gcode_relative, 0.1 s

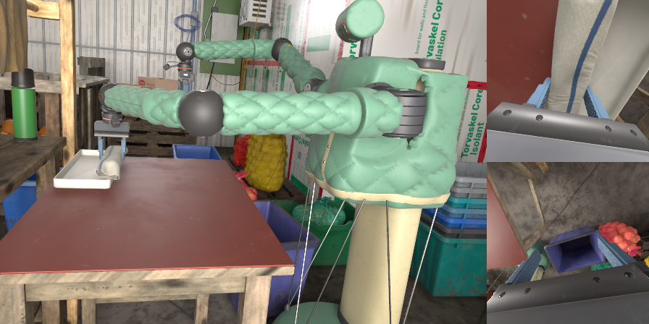R 567 -684 236, 0 0 -100, 0 -100 0, 110. L 854 -214 54, 0 0 -100, 100 -6 0, 60. Base. Camera 771 1136 386, -27 -93 -24, -96 26 9

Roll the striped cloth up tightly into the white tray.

T2 G91 G1 X10.4 Y0.1 Z-5.5 A0.0 B0.0 C0.0 S54.0
